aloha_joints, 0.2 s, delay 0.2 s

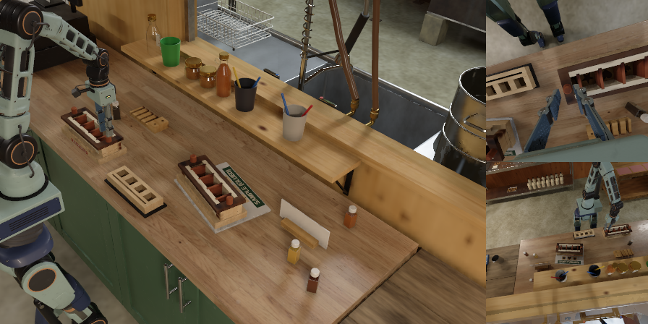R joints -9 14 10 122 -4 45 23, 395 123 1044, 0 0 -100, 1 100 0, 33. Torso joints 432. Base. Camera -349 -1296 2103, 57 55 -61, 72 -69 4
[-0.162, 0.236, 0.182, 2.132, -0.065, 0.782, 0.395, 0.24, 0.432, 0.000, 0.000, 0.000]

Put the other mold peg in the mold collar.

[-0.171, 0.071, 0.202, 2.208, -0.023, 0.867, 0.397, 0.24, 0.432, 0.000, 0.000, 0.000]
